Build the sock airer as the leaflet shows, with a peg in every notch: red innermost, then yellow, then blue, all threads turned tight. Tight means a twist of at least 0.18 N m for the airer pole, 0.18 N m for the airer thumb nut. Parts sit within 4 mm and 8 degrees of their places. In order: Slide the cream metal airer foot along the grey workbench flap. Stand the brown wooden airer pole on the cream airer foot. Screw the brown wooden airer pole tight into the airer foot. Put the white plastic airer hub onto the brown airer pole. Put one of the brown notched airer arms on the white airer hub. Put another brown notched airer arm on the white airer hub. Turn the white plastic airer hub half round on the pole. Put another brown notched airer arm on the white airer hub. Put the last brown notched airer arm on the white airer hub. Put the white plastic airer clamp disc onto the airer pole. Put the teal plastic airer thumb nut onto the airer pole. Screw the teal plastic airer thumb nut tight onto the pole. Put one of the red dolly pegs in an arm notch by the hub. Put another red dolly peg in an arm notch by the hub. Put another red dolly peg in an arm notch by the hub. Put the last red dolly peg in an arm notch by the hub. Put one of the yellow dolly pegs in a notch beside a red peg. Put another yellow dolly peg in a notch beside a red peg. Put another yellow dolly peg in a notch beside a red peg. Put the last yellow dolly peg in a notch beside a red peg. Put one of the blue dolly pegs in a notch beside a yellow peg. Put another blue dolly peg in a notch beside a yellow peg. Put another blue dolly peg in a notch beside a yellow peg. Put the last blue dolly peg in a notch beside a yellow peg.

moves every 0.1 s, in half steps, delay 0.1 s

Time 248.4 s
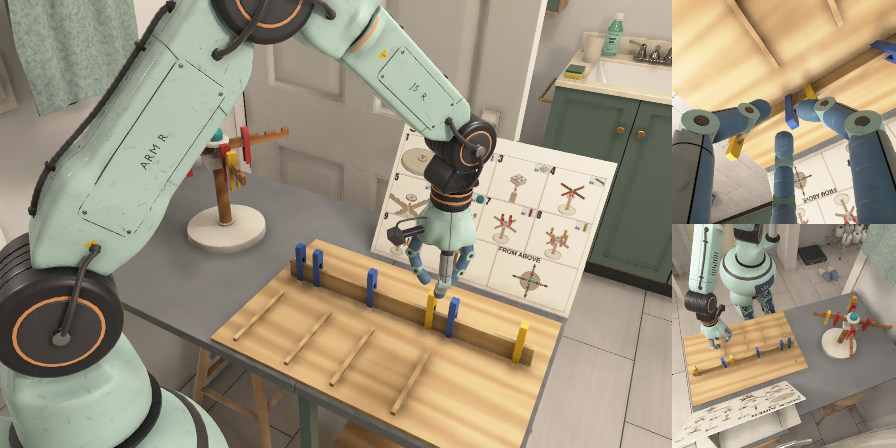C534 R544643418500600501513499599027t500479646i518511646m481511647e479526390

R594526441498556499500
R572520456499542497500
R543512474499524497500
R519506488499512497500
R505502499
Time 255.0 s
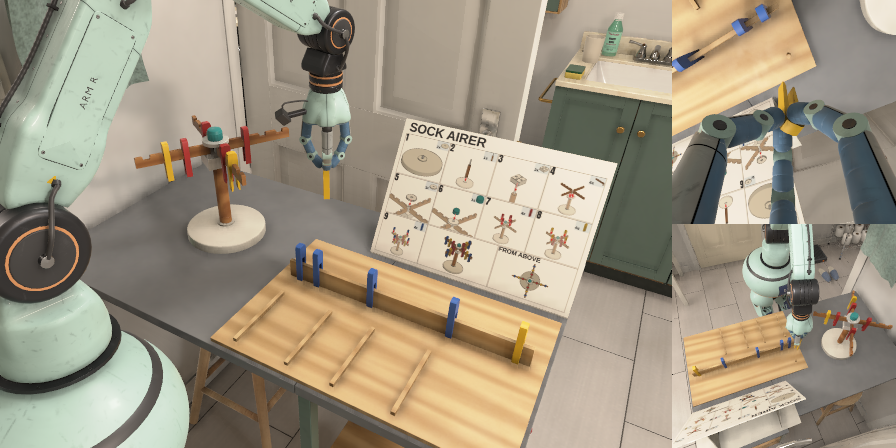C534 R492621487500600503492497600006t500492645i512505646m489505646e441521426

R418454598503470502500
R417456595503470502500
R418456594503470502500
R421456593503472502500
R428462585503474502500
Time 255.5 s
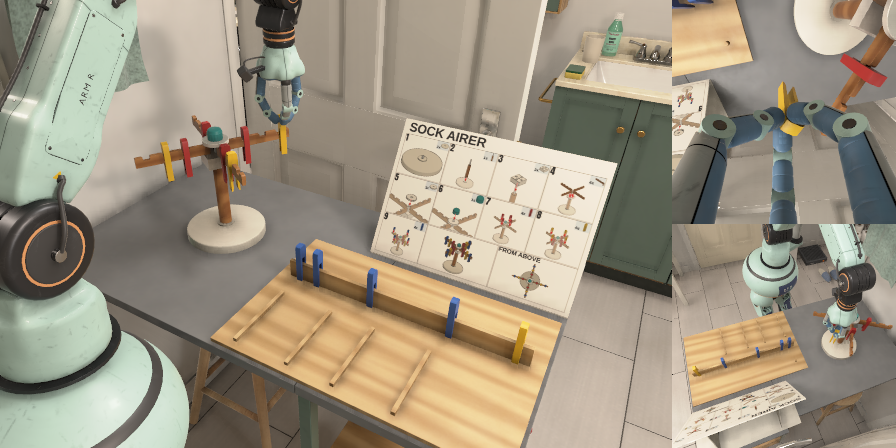C534 R470609513498600505464495593006t500492645i512505646m489505646e432523435

R447472564502480501500
R465482540502488501500t500505498i484496492
R485492519502494501500
R495498504m516496492
hold
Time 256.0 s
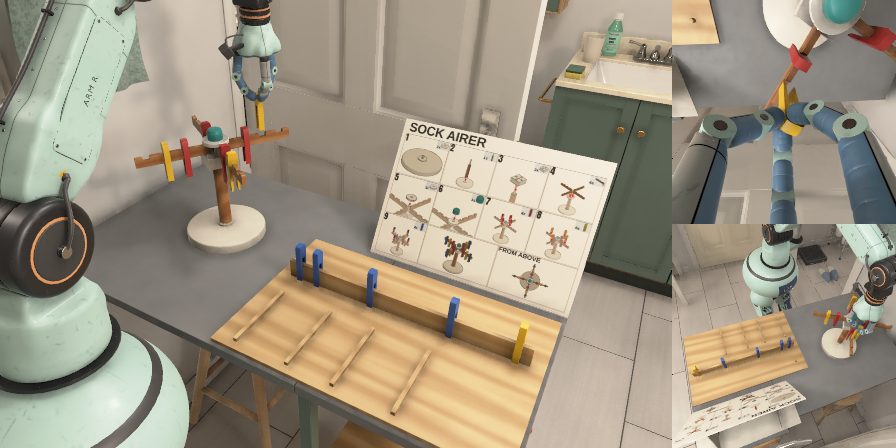C534 R459604525497600505452494588006t500492645i512505646m489505646e428528442

hold
hold
Rt500504498
R503500499
hold
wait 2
